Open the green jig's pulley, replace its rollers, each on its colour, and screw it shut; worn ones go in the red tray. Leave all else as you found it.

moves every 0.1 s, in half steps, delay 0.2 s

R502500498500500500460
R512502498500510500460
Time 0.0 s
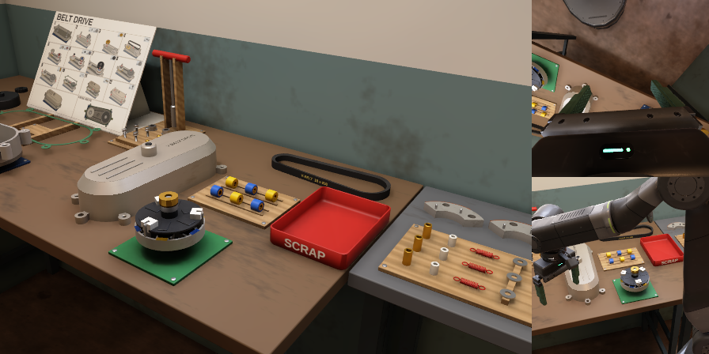C525 R371566436500600500400500505110e395465357

R528504498500524500460
R550508500500544500500
R572512499500564500500
R591516499500582500460
R601518499500592500474
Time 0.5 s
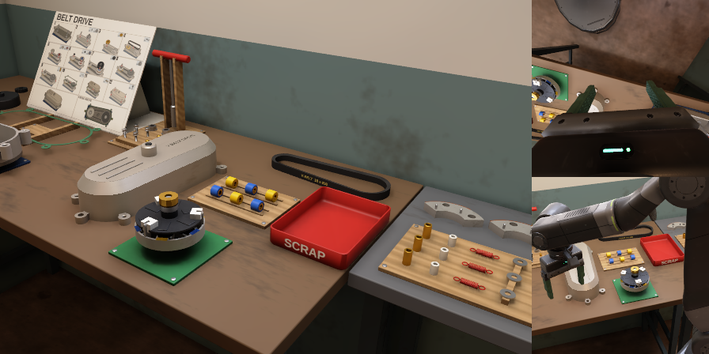C525 R381568436500600500407500536071e398465357

R605518499500594500500
R605518499500596498500
R607518499500596498500
R607518499502596498500
R605520499500596498500
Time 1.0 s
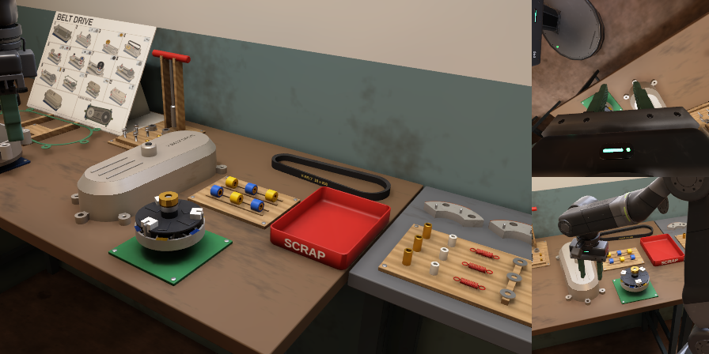C525 R409573436499600500469500595045e405465358

R605520499500596498500
R605520501500596498500
R605518499500596498500
R605520499500596500500
R605518499502596498500
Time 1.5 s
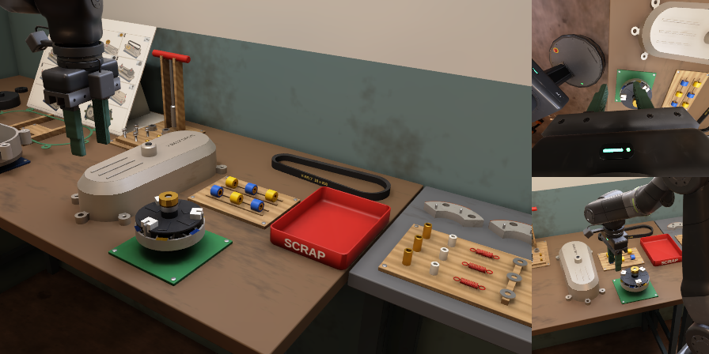C525 R438579436500600499557501582045e414467365

R597528500500588498500
R581540500500576498500
R554550499500552498500
R524550499502522498500
R504538498
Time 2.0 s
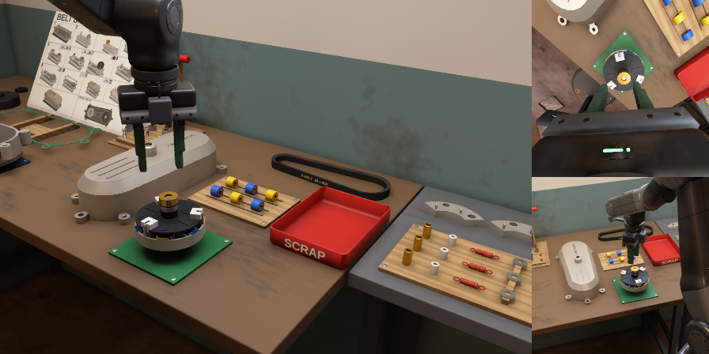C525 R461588436499600500597501522045e424471375

hold
R496500499500500500500
hold
hold
hold
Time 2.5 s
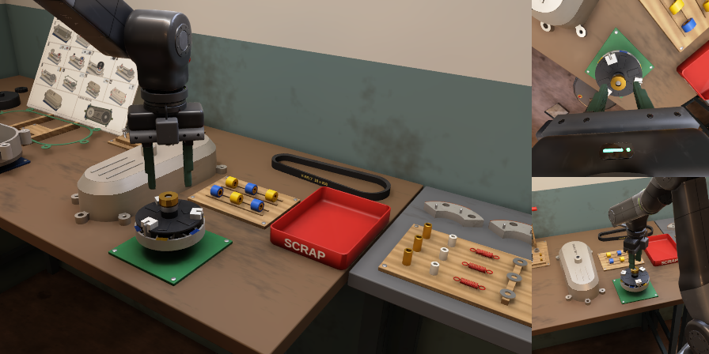C525 R462593436500600500598500520045e425473378

hold
R498498496
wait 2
R500500498
R496510497
R493520495
R496528497
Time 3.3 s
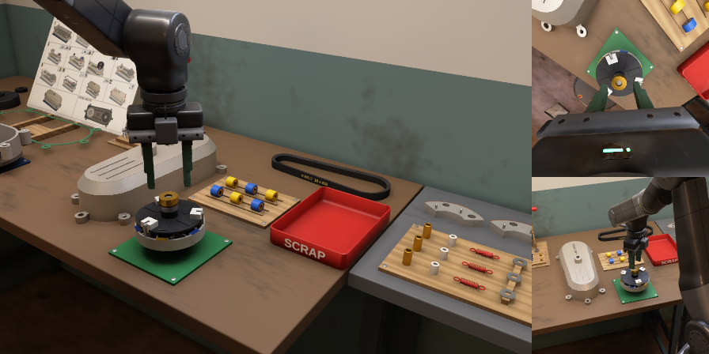C525 R462594436500600500598500520045e425473378

R498530496
R498520496
hold
hold
R500498498500500500460
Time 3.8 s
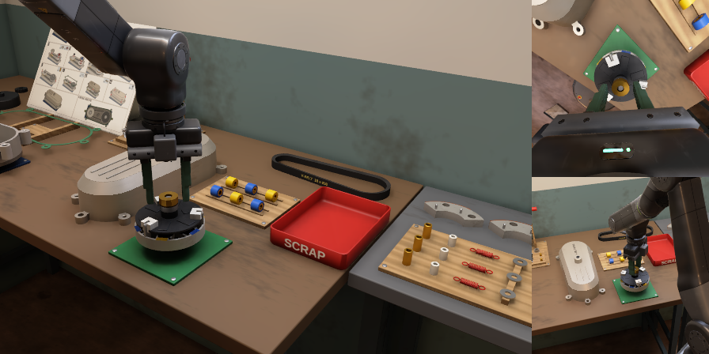C525 R461600435500600500598500520045e426475381

R500498500500500500460
R500498500500500500460
hold
hold
R498500496500500500469
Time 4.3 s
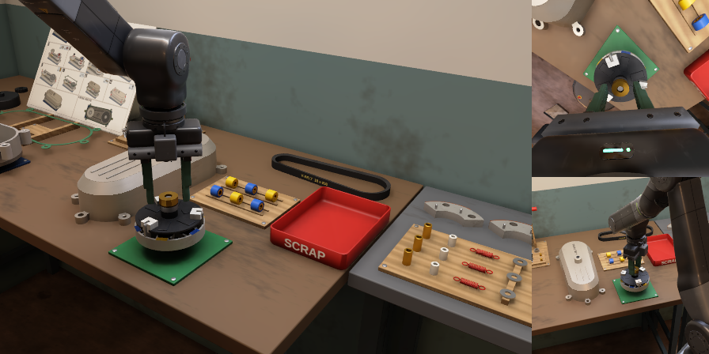C525 R461600436500600500598500520031e426475381

hold
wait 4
R499500496500452500500
R498498496500402500500
R498498496500384500500
R498498496500384500500
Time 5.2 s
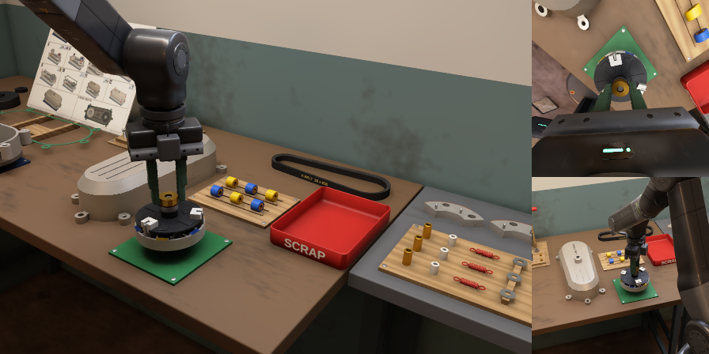C525 R461600436500600500585500553031e426475381

R498498496500382500500
R498498496500382500500
R498498496500382500500
R498500496500382500500
R498500496500384502500
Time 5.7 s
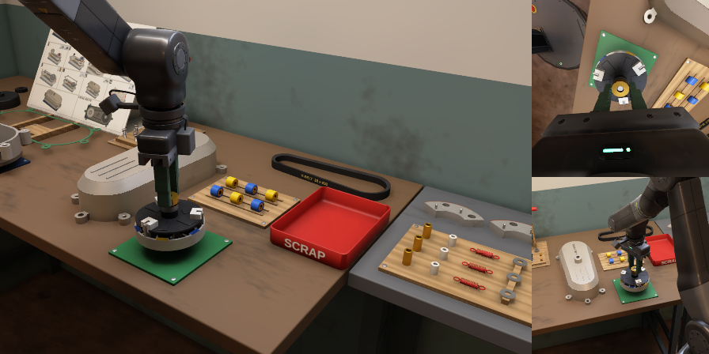C525 R461600436500600500493500600031e426475381

R498500496500384502500
R498500496500382500500
R498498496500382500500
R498498496500382500500
R498498496500382500500
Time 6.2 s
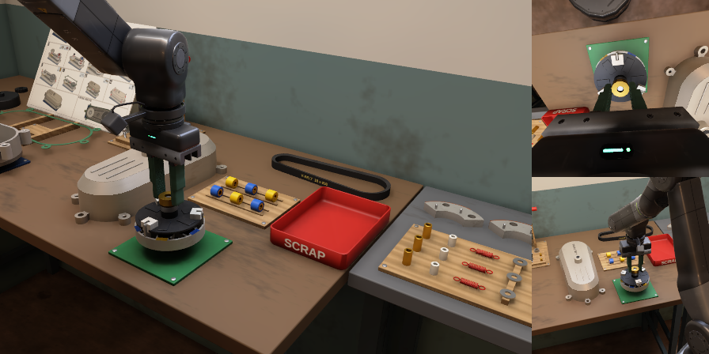C525 R461600436500600500408500540031e426475381

R498498496500384500500
R499498496500384500500
R499498496500382500500
R499498496498382500500
R499498496498382500500
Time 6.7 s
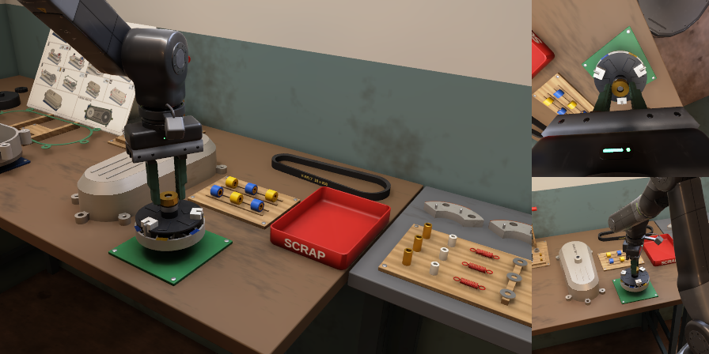C525 R461600436500600501422501437031e426475381

R499498496500382500500
R499498496500384500500
R499498496498384500500
R499498496498382500500
R499500496500390500510
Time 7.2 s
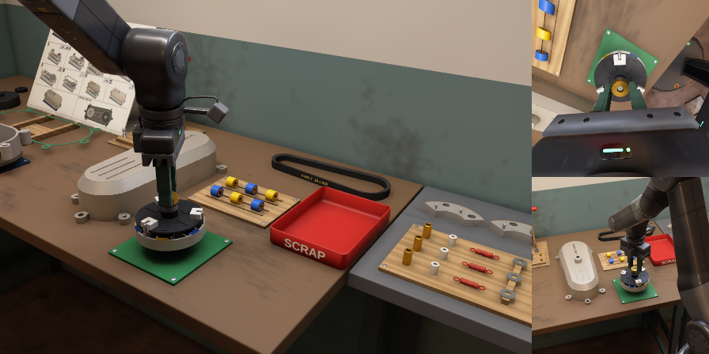C525 R461600436500600500520500402031e426475381

R499500496500432500508
R499500496498474500500
hold
R500498500500508500500
R498498500500550500500
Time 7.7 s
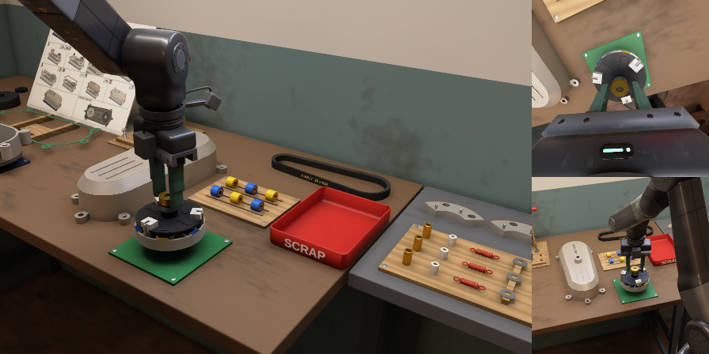C525 R461600435500600500567500426039e426475381

R498498498500592500500
R500498498500610500500
R500498498500616498500
R500498498500616498500
R498498498500616500500
